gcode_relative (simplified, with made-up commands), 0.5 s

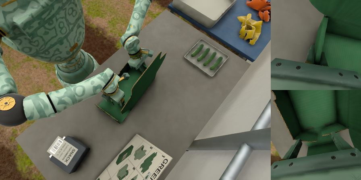R 493 -113 88, -2 0 -100, 100 -5 -2, 92. L 527 128 29, 47 -2 -88, -5 -100 -1, 9. Base. Camera 708 -261 813, -19 31 -93, 84 54 1

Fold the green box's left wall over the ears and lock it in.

T1 G91 G1 X0.0 Y0.0 Z0.0 A0.0 B0.0 C0.0 S92.1
T2 G91 G1 X2.2 Y1.2 Z-8.2 A1.0 B-0.4 C0.5 S4.9
